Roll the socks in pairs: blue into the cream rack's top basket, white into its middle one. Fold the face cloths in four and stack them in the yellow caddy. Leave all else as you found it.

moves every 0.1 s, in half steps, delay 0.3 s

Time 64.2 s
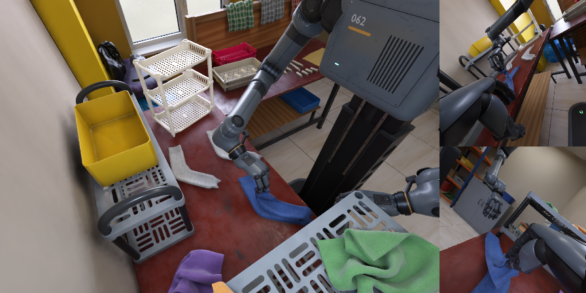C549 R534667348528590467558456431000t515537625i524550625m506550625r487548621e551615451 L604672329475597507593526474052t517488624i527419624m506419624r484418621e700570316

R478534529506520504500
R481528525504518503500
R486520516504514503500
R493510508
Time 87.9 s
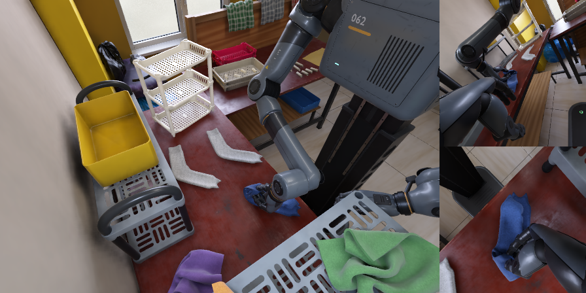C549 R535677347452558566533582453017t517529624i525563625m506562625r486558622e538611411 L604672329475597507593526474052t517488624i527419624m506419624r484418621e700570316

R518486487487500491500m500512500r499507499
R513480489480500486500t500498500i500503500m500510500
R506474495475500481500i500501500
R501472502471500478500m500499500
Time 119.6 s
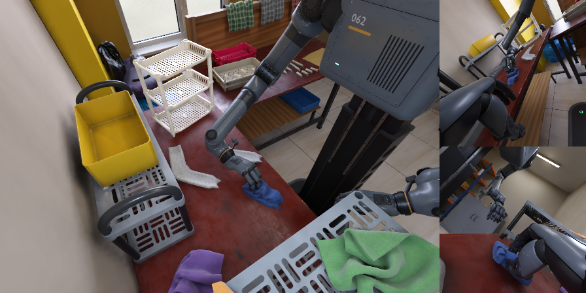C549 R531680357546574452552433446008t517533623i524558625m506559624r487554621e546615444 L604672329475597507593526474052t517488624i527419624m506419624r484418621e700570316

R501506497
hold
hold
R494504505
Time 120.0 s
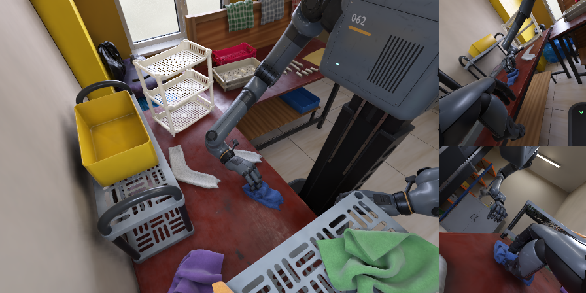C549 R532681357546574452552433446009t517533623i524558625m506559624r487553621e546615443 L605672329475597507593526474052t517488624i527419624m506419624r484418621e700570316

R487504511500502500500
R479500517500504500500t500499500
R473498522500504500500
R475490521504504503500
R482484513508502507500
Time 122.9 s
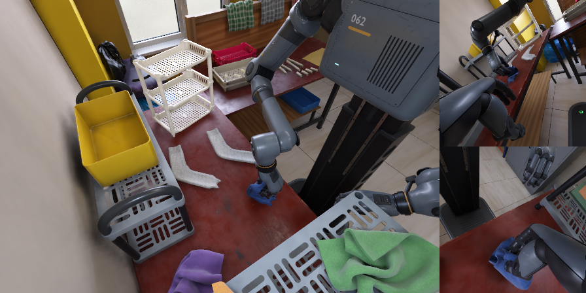C549 R538673351465589529569545443009t517532623i524557625m506558624r487552621e537612436 L604672329475597507593526474052t517488624i527419624m506419624r484418621e700570316

R520508486519496524500
R520508486519494524500
R520510486519494524500
R519510484516496523500
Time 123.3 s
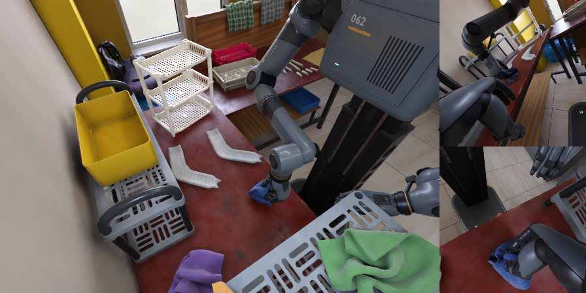C549 R541674349449577539561564453009t517532623i524557625m506558624r487552621e538613424 L604672329475597507593526474052t517488624i527419624m506419624r484418621e700570316

R518508487513496518500
R513506491509498513500
R504504496504498509500
hold
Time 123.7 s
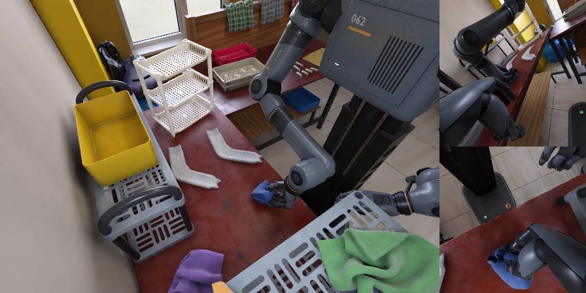C549 R545676346435561546549579465009t517532623i524557625m506558624r487552621e541614413 L604672329475597507593526474052t517488624i527419624m506419624r484418621e700570316

hold
R500498500499500498500
hold
R502500499499500498500t500501500
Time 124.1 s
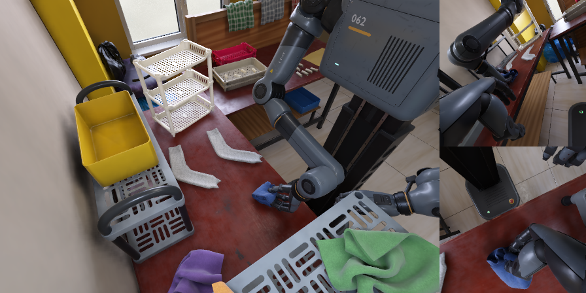C549 R546676345432555548545583468009t517532623i524557625m506558624r487552621e542614410 L605672329475597507593526474052t517488624i527419624m506419624r484418621e700570316

R504502498492500488500t500494501i501508501m500508501r499510502
R507502496484500477500t500480501i502522501m500520502r498523502
R507502496479500470500t500472500i503531500m500531500r497533500
R505500497479500470500t500476499i502524499r498525499
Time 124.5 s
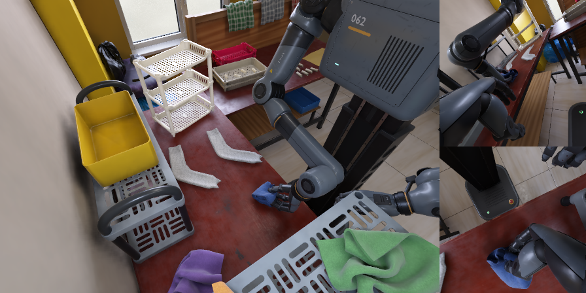C549 R546676345432556547546583468009t517532623i524557625m506558624r487552621e542614411 L604672329475597507593526474052t517488624i527419624m506419624r484418621e700570316

R504496496479500470500i501515499m500515499
R506498495479500470500i501509499m500508499r499509499
R504498496479502470500i501507499
R504498498480502469500m500501500
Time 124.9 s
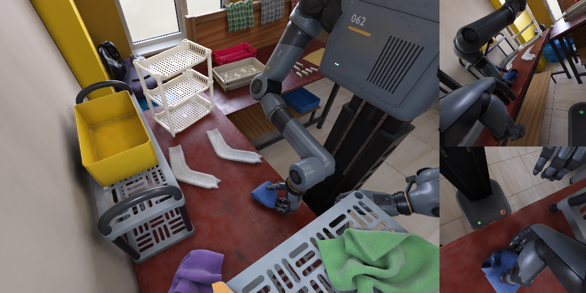C549 R548677343447577537563564456064t517505624i527585625m506587625r484584622e540614421 L604672329475597507593526474052t517488624i527419624m506419624r484418621e700570315

R504498498479500470500i500501500m500499500
R504498498479500470500i500498500
R503496496479500470500
R503496496479500470500
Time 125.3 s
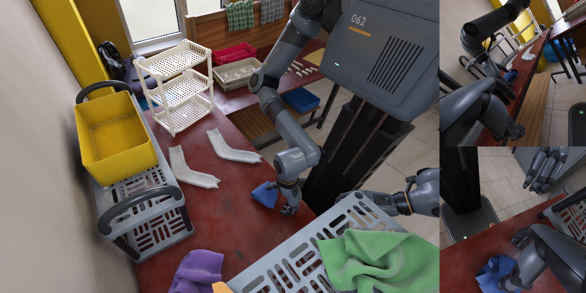C549 R550677342466591524574541448074t517502623i528593624m506593624r483591621e540614429 L604672329475597507593526474052t517488624i527419624m506419624r484418621e700570316

R504498498480500472500
R502496499480500472500
R500486500483500475500
R498474501485500478500
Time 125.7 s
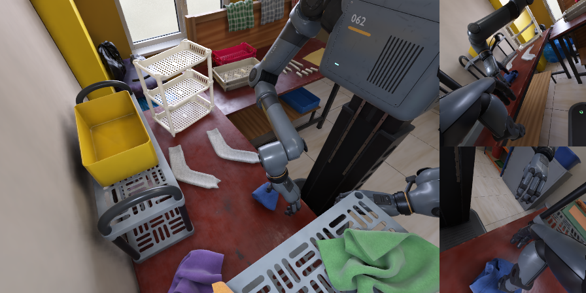C549 R552676341485598510581518444073t517502623i528591624m506592624r483591621e540614435 L604672329475597507593526474052t517488624i527419624m506419624r484418621e700570316

R496466502485500478500
R493466504485502478500
R482476513488506481500e510498524
R472484520489510483500
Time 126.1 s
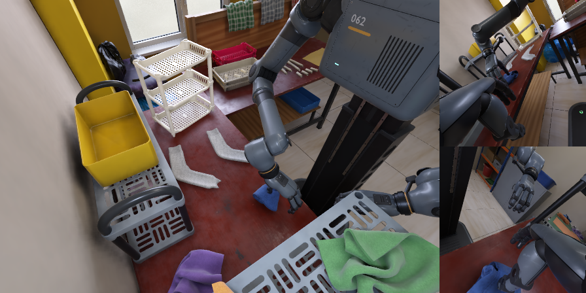C549 R552672341505600495582493443073t517502623i528591624m506592624r483591621e540613441 L604672329475597507593526474052t517488624i527419624m506419624r484418621e700570316

R468486525488510486500
R463488525488510486500
R465488524488512486500
R466488526489512487500
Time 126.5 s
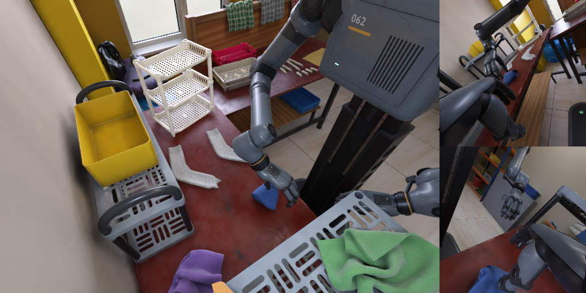C549 R549667343518598487578478441073t517502623i528591624m506592624r483591621e542612445 L605672329475597507593526474052t517488624i527419624m506419624r484418621e700570316

R466488526489512487500
R469488524489510487500
R480494514492506493500
hold
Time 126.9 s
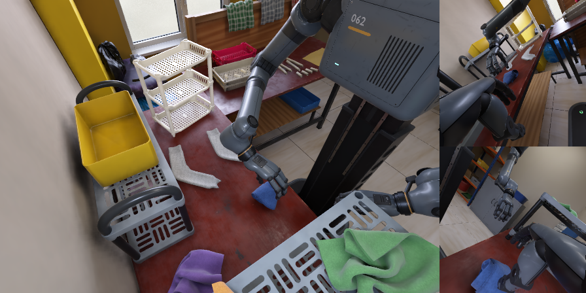C549 R542664348526594476570465437073t517502623i528591624m506592624r483591621e543611452 L604672329475597507593526474052t517488624i527419624m506419624r484418621e700570316

hold
hold
R499504503497500495500t500504500i500497500m500497500r500498500
R497510508490500489500t500505500m500499500r500497500
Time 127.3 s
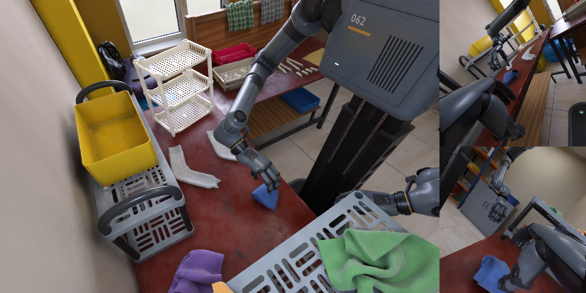C549 R538663351530591470564458436073t517502623i528591624m506592624r483591621e545610455 L604672329475597507593526474052t517488624i527419624m506419624r484418621e700570316

R495520512483498484500t500509501i500495501m500498500
R493526512479498479500t500502500i500498500
R493532512480498478500t500499500i500499500m500498500
R494536510482498482500i500501500
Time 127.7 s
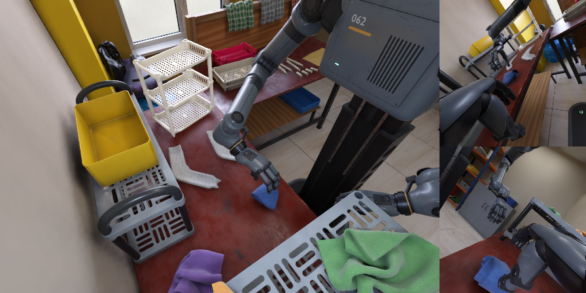C549 R538664351533588467563453437068t517504623i527589624m506590624r484589621e545610455 L605672329475597507593526474052t517488624i527419624m506419624r484418621e700570316

R498538505488500488500
R503536501495500494500
R504528498
R504520496
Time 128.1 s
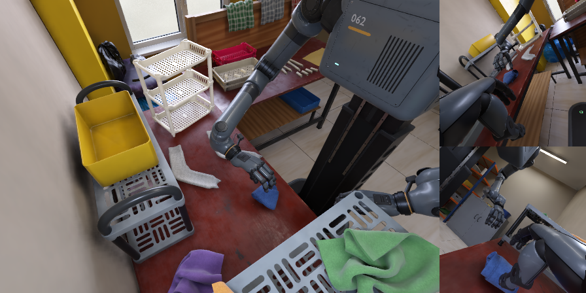C549 R537671353547576454554435448065t517506623i527587625m506588624r484588621e547614448 L604672329475597507593526474052t517488624i527419624m506419624r484418621e700570316

hold
hold
hold
R502504499t500506500i500496500m500494500r500495500
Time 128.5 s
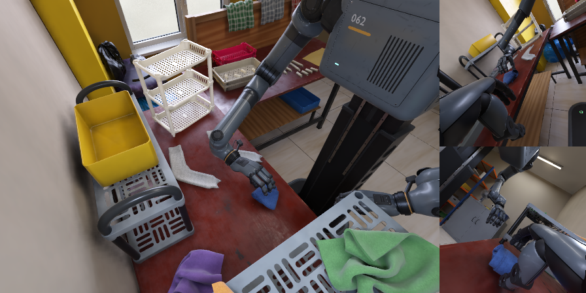C549 R537676353548574453553433449064t517507623i527588625m506588624r484588621e547615445 L605672329475597507593526474052t517488624i527419624m506419624r484418621e700570316

R502506499t500511500i499490500m500489500r501489500
R503506496t500512500i499489500m500488500r501489500
R503504496t500511500i499489500m500488500r501488500
R501504497t500509500i499488500m500488500r501488500
R502504499t500509500i499487500m500488500r501487499
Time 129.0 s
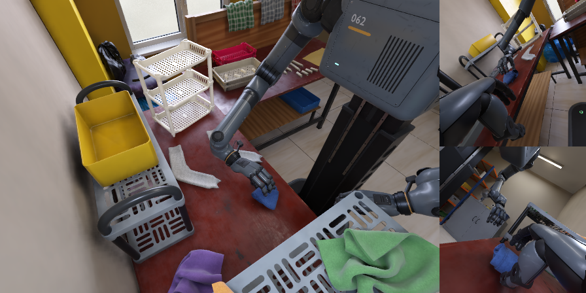C549 R538677353548574454553433448050t517514624i527582625m506581625r484581621e547615444 L604672329475597507593526474052t517488624i527419624m506419624r484418621e700570316

R502504499t500509500i499488500m500490500r501494499
R504504498t500508500i499493500m500495500r501494500
R503504496t500503500m500497500
R502504499t500501500i500498500m500499500r500496500
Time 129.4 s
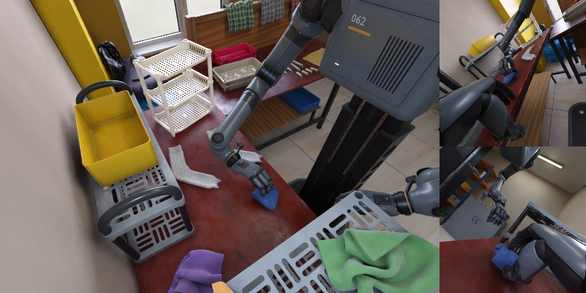C549 R538678352548574454553433448028t517524624i526569625m506568625r486568621e547615444 L604672329475597507593526474052t517488624i527419624m506419624r484418621e700570316

R502504499t500504499i500495499m500497499r501492500
R504504498t501508498i499492498m500496499r501492500
R503504496t501511497i499492498m500495499
R503506496t501508498
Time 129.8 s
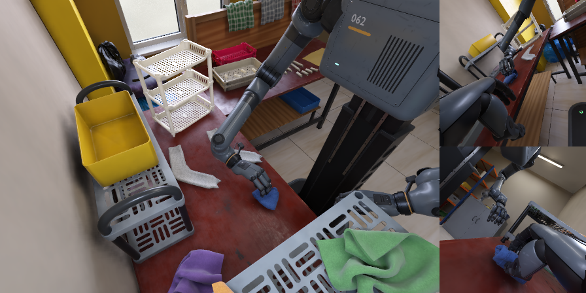C549 R538679352548574454553433448017t517529624i525562625m506563625r486562621e547615443 L605672329475597507593526474052t517488624i527419624m506419624r484418621e700570316

Rt501505499i500496499r500498499
R504504498t500499500i500499500m500499500
R504504498r500498500
R504506498
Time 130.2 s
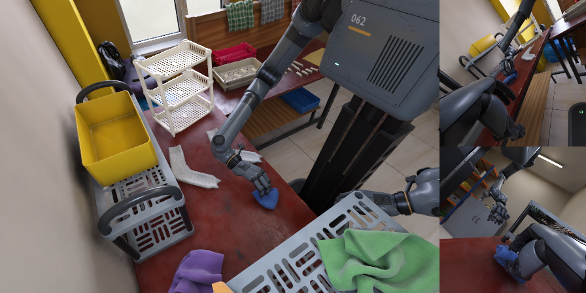C549 R539680351548574454553433448010t517532623i524558625m506560625r487555621e547616442 L604672329475597507593526474052t517488624i527419624m506419624r484418621e700570316

hold
R503506496
hold
hold
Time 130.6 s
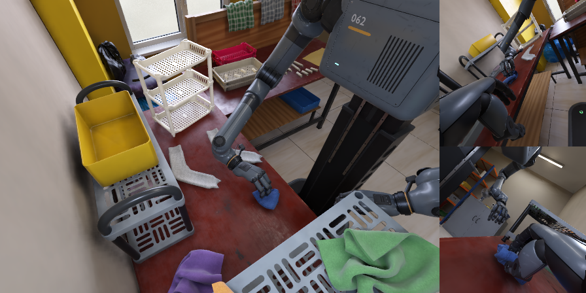C549 R539680351548574453553433448012t517531623i525559625m506560625r487554622e548616442 L605672329475597507593526474052t517488624i527419624m506419624r484418621e700570316

hold
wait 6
R501484502500502500500
R498462505
R492434511500504500500
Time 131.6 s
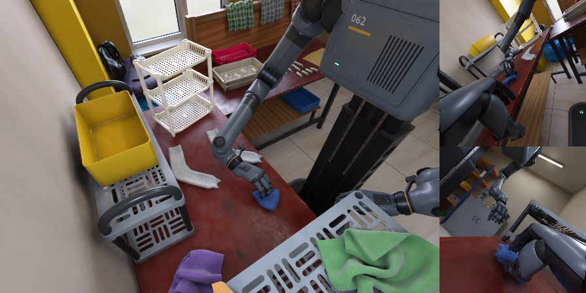C549 R540680351548574453553433448011t517531623i525559625m506560625r487554622e548616441 L605672329475597507593526474052t517488624i527419624m506419624r484418621e700570316

R486416516500508500500e504480558
R482408522500510500500e502476564
R478410527500510500500
R471414532501512502500
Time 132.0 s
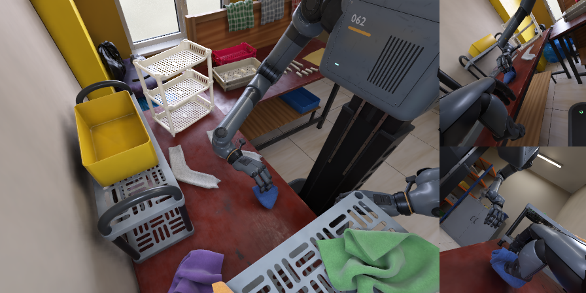C549 R538668353546575452552434446013t517530623i525559625m506560625r487553621e549614451 L605672329475597507593526474052t517488624i527419624m506419624r484418621e700570316

R466418539503514501500
R464422545503516501500
R460424546504516503500
R458428550504518503500
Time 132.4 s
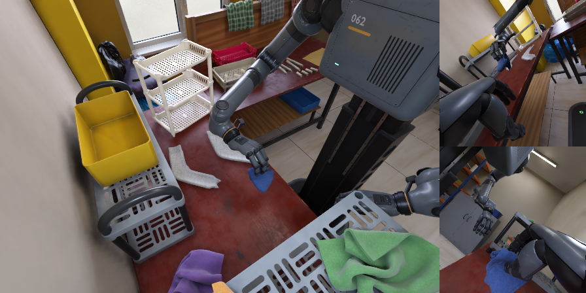C549 R532649359540576449548435441013t517530623i525558625m506560625r487553621e550608464 L604672329475597507593526474052t517488624i527419624m506419624r484418621e700570316

R456432551504518503500
R455434553504518503500
R453436554505520502500
R454438556504520500500e515460539
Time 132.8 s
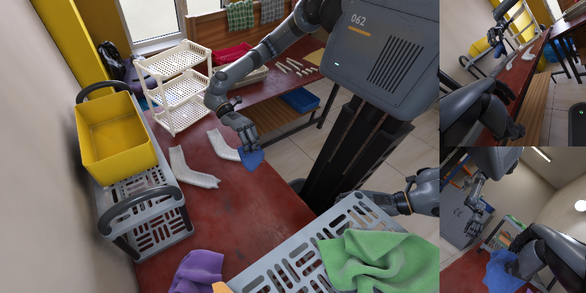C549 R524635369533578447542438434013t517529623i525558625m506560625r487553621e552602473 L604672329475597507593526474052t517488624i527419624m506419624r484418621e700570315

R454438556503520501500e518462536
R452440557503522501500e522466531
R453440559503524501500
R454442561503524501500
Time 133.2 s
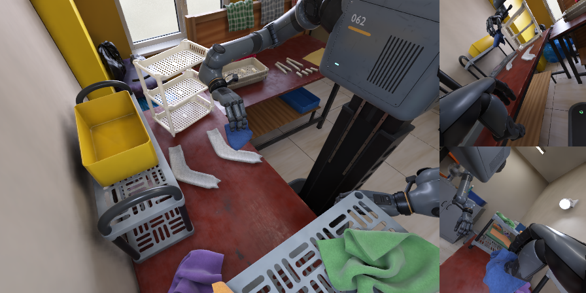C549 R512619382522581446531441425013t517529623i525558625m506560625r487553621e556591484 L604672329475597507593526474052t517488624i527419624m506419624r484418621e700570315

R452444561503524501500
R452446561503524501500
R453448563503526501500e520478517
R451450564504526498500e517478516
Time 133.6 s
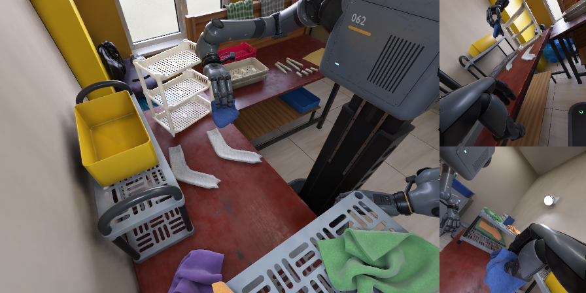C549 R502607395511582444517443420013t517529623i525558625m506560625r487553621e562586489 L605672329475597507593526474052t517488624i527419624m506419624r484418621e700570316

R451452564504526498500e514484511
R449458568503528501500e515486508
R448466570503530501500e515486508
R446472571502530499500e511488508
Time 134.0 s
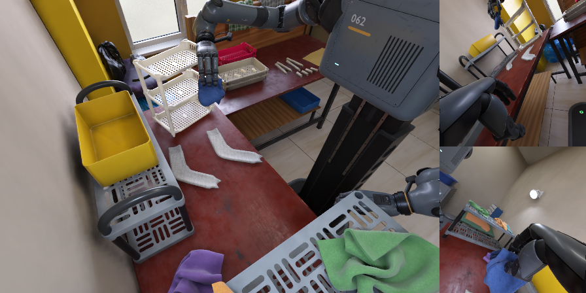C549 R491596409501584445501445416013t517529623i525558625m506560625r487553621e566582492 L605672329475597507593526474052t517488624i527419624m506419624r484418621e700570315

R444480572502530499500e505488506
R442488573503530501500e504490504
R442496571504530500500e502492504
R442500571504532500500e498488505
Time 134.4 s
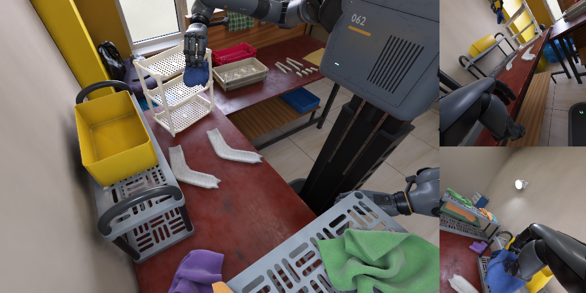C549 R479589425489584447482446418013t517529623i525558625m506560625r487553621e568579494 L605672329475597507593526474052t517488624i527419624m506419624r484418621e700570316

R441500574502532499500e496490504
R441502574502530499500e493490504
R442502571503530501500e490488503
R440504572503532501500
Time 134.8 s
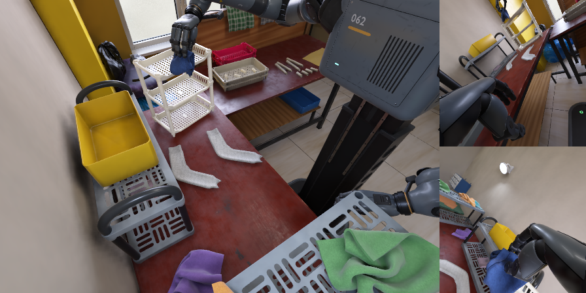C549 R467589438479585453465448422013t517529623i525558625m506560625r487553621e568577495 L604672329475597507593526474052t517488624i527419624m506419624r484418621e700570316

R442504569502530499500
R452504557502524499500
R466504539503518501500
R481502520
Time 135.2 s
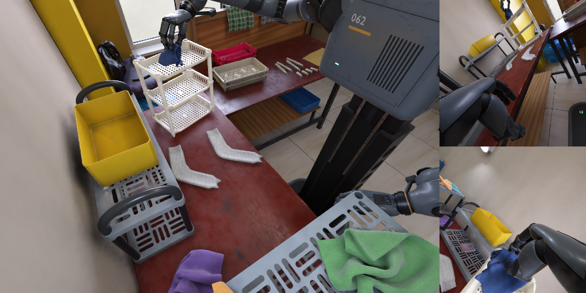C549 R454590455470586459448449431013t517529623i524558625m506560625r487553621e566575495 L604672329475597507593526474052t517488624i527419624m506419624r484418621e700570316

hold
R502498499500502500500
R502500499
hold
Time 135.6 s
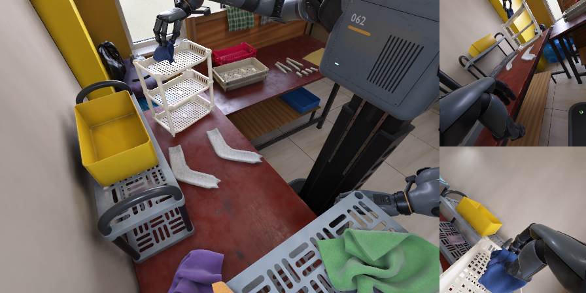C549 R447590462466586463441450437013t517529623i524558625m506560625r487553621e563574495 L604672329475597507593526474052t517488624i527419624m506419624r484418621e700570316

hold
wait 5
R495500494498500501500e496496502
R490502489497500504500e493500499
R483506484495500507500e490510494
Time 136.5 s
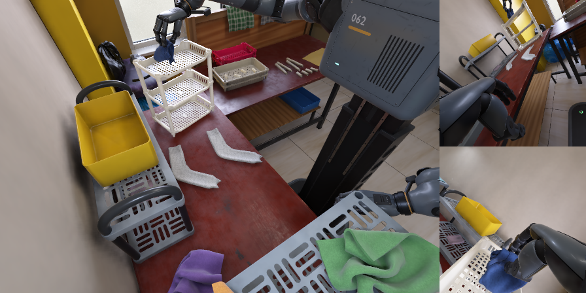C549 R447590462466586463441450437013t517529623i524558625m506560625r487553621e563574495 L604672329475597507593526474052t517488624i527419624m506419624r484418621e700570316

R479508479491500509500
R476510478491500509500
R477514480491500509500
R480518481491500509500
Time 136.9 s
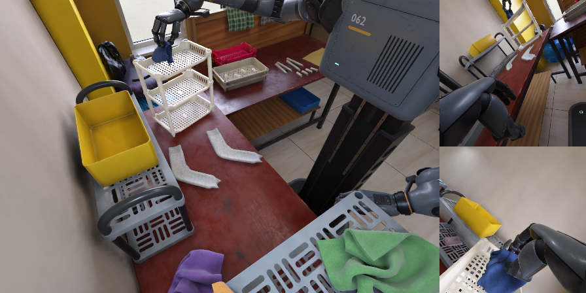C549 R445591460463585461442447438013t517529623i524558625m506560625r487553621e562575494 L605672329475597507593526474052t517488624i527419624m506419624r484418621e700570316

R483522484493500508500
R490526489494500505500
R498530496
R507530505
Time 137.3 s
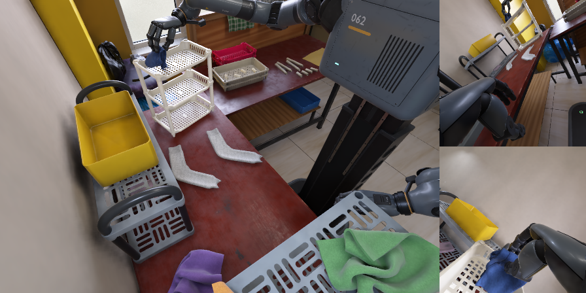C549 R439594455458579455446438443013t517529623i524558625m506560625r487553621e558582490 L604672329475597507593526474052t517488624i527419624m506419624r484418621e700570316

R513528513502500499500
R516526519503500496500
R518522518504500496500
R518520518506500495500e516490510
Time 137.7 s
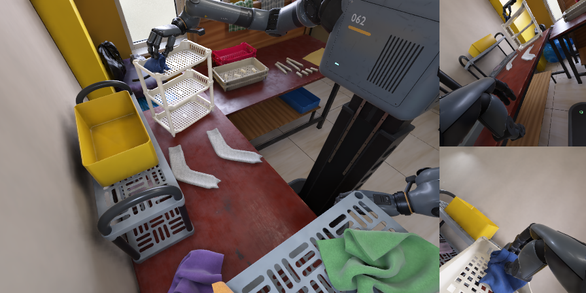C549 R439599454456577453448436444013t517529623i524558625m506560625r487553621e559585489 L604672329475597507593526474052t517488624i527419624m506419624r484418621e700570316

R519518520508500494500
R520514522509500491500
R521514521509500491500
R521514521509500491500
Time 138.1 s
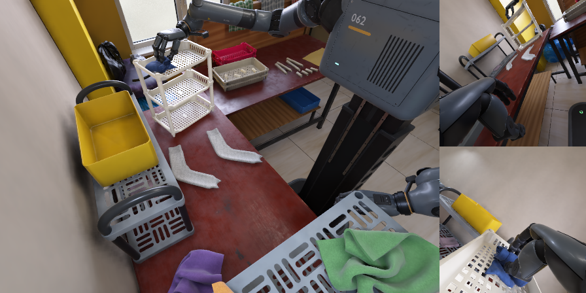C549 R443605458459580456446439442013t517529623i524558625m506560625r487553621e562585490 L604672329475597507593526474052t517488624i527419624m506419624r484418621e700570316

R520516522511500490500
R516516519510500488500
R512516516506500490500
R507516510504500494500
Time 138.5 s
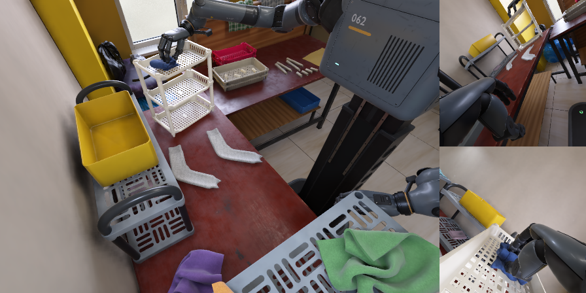C549 R447607462463584461443446438012t517531623i525559625m506560625r487554622e565582492 L605672329475597507593526474052t517488624i527419624m506419624r484418621e700570316

R503516505t500499501
hold
R500516504
hold
